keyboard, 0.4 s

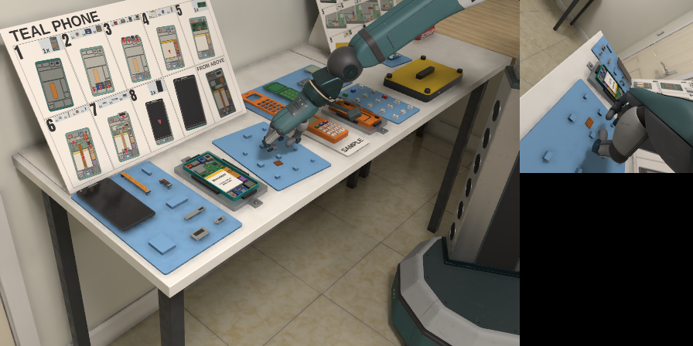R 90 667 1041, -16 96 25, -84 0 -54, 11, tips 18 28 107, 18 65 108, 6 44 74. Base. Camera 1507, 4 58 81, 100 -7 0

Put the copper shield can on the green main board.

> a5 f10 s2
